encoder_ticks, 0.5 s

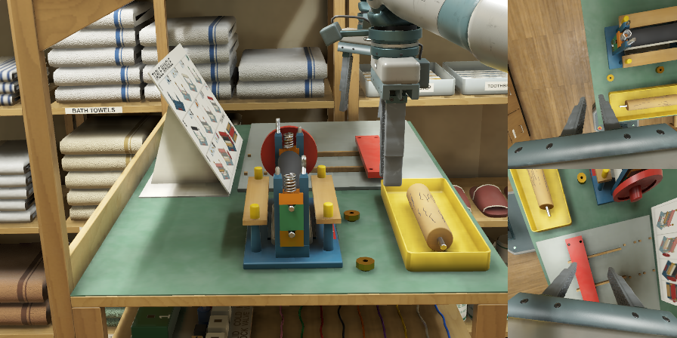R joints 93 59 -87 115 89 -90 -15, 566 -324 151, 11 2 -99, 94 -33 10, 74. L joints 95 47 -83 113 97 -98 70, 553 234 189, 1 0 -100, 6 -100 0, 31. Torso joints 652. Base. Camera 639 1187 504, 11 -95 -31, -99 -10 -4
3111,2716,1053,3355,3060,1025,1881,74,3128,2578,1099,3332,3148,936,2846,31,652,0,0,2048

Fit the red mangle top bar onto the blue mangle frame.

3077,2791,1044,3320,3083,1003,1519,74,3129,2577,1099,3331,3147,935,2846,30,652,0,0,2048
